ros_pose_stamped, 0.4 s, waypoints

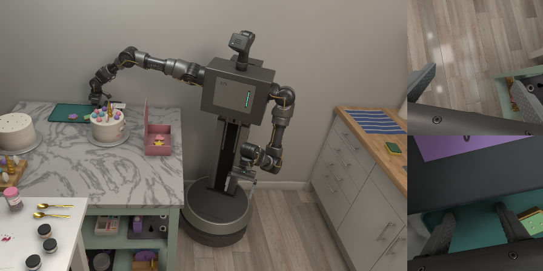R 130 -890 837, 5 -13 -99, 92 40 0, 60. L 521 171 899, 53 0 -85, 1 -100 0, 110. Base. Camera 1569 238 1953, -78 -20 -59, -32 94 10
right_pose: {position: {x: 0.1300, y: -0.8900, z: 0.8372}, orientation: {x: 0.548, y: 0.834, z: -0.038, w: 0.057}}
right_gripper: {position: 0.0604}
left_pose: {position: {x: 0.5209, y: 0.1709, z: 0.8986}, orientation: {x: 0.961, y: 0.004, z: 0.276, w: 0.001}}
left_gripper: {position: 0.1100}
base: {forward: 0.0000, left: 0.0000, turn_left: 0.000}

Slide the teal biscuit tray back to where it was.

right_pose: {position: {x: 0.1364, y: -0.9043, z: 0.8329}, orientation: {x: 0.550, y: 0.830, z: -0.054, w: 0.078}}
left_pose: {position: {x: 0.5213, y: 0.1693, z: 0.8988}, orientation: {x: 0.961, y: 0.004, z: 0.276, w: 0.000}}
